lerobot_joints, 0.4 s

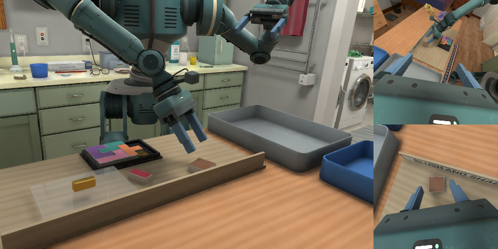R joints 96 11 -125 83 -98 24 30, 550 48 83, 35 46 -82, 79 -62 -1, 65. L joints -27 54 64 137 -63 81 -24, 299 294 331, 50 -69 -53, -80 -60 2, 110. Torso joints 433. Base. Camera 1179 -150 355, -91 25 -33, 25 97 5
{"right_j1.pos": 96.3, "right_j2.pos": 11.2, "right_j3.pos": -125.3, "right_j4.pos": 82.9, "right_j5.pos": -97.6, "right_j6.pos": 24.0, "right_j7.pos": 30.3, "right_grip.pos": 59, "left_j1.pos": -27.4, "left_j2.pos": 54.3, "left_j3.pos": 63.8, "left_j4.pos": 137.3, "left_j5.pos": -62.6, "left_j6.pos": 81.4, "left_j7.pos": -23.7, "left_grip.pos": 100, "t1.pos": 433.4, "forward.pos": 0.0, "left.pos": 0.0, "turn_left.pos": 0.0}

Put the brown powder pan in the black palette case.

{"right_j1.pos": 93.4, "right_j2.pos": 5.4, "right_j3.pos": -124.6, "right_j4.pos": 77.5, "right_j5.pos": -109.7, "right_j6.pos": 28.0, "right_j7.pos": 50.7, "right_grip.pos": 59, "left_j1.pos": -27.4, "left_j2.pos": 54.3, "left_j3.pos": 63.8, "left_j4.pos": 137.3, "left_j5.pos": -62.6, "left_j6.pos": 81.4, "left_j7.pos": -23.7, "left_grip.pos": 100, "t1.pos": 433.3, "forward.pos": 0.0, "left.pos": 0.0, "turn_left.pos": 0.0}
